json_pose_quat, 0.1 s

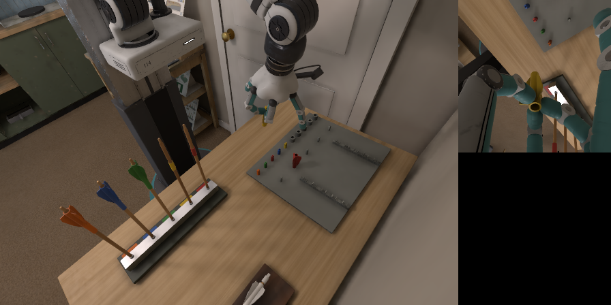R 598 31 303, -22 4 -97, -1 -100 -4, 9, tips 0 -12 132, 93 -30 143, 8 10 133, -7 10 133, -93 -30 143. Base. Camera 889 -357 718, -50 41 -76, 72 68 -11
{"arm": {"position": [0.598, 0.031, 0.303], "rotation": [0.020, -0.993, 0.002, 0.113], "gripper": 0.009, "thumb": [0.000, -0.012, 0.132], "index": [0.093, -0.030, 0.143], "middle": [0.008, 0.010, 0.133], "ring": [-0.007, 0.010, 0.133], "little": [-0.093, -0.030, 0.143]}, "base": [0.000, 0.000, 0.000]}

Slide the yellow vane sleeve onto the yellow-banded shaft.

{"arm": {"position": [0.584, -0.023, 0.331], "rotation": [0.028, -0.994, 0.001, 0.104], "gripper": 0.000, "thumb": [0.000, -0.008, 0.130], "middle": [0.006, 0.007, 0.131], "ring": [-0.005, 0.008, 0.130], "little": [-0.092, -0.031, 0.143]}}
